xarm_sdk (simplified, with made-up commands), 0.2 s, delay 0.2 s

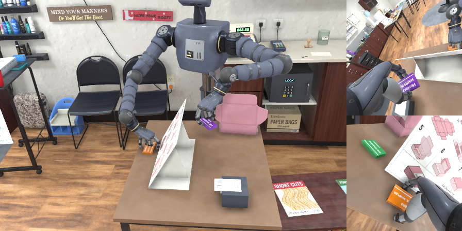R 536 -72 816, 0 0 -100, -41 91 0, 78, tips 15 1 124, 24 93 126, 6 93 125, -10 41 66, -21 38 59. L 569 309 1106, 0 0 -100, -87 49 0, 40, tips 15 -19 124, 24 -74 126, 7 -74 125, -10 -43 56, -22 -41 51. Base. Camera 1638 881 1828, -71 -50 -49, -54 84 -6
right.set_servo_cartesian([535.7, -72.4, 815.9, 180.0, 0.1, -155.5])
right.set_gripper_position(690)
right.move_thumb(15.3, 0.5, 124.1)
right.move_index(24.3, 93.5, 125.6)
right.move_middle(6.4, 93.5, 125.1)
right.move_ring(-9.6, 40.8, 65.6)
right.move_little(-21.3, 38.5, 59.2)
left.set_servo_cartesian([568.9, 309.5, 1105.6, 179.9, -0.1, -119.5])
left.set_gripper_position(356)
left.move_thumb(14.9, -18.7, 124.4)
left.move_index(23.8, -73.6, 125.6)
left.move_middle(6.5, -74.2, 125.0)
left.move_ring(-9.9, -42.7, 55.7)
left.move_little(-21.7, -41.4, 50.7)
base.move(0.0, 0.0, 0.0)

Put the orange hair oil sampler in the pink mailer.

right.set_servo_cartesian([535.0, -72.5, 816.4, 180.1, 0.2, -155.6])
right.set_gripper_position(588)
right.move_thumb(15.4, 7.6, 124.1)
right.move_index(23.3, 89.5, 125.6)
right.move_middle(6.4, 88.5, 125.1)
right.move_ring(-9.7, 40.8, 65.3)
right.move_little(-20.8, 38.6, 59.0)
left.set_servo_cartesian([568.4, 309.6, 1106.1, 179.9, -0.1, -119.5])
left.set_gripper_position(224)
left.move_thumb(16.0, -33.2, 122.3)
left.move_index(22.9, -66.2, 124.4)
left.move_middle(6.3, -67.8, 123.2)
left.move_ring(-10.2, -42.1, 55.9)
left.move_little(-21.0, -40.6, 51.2)
base.move(-0.2, 0.0, 0.0)
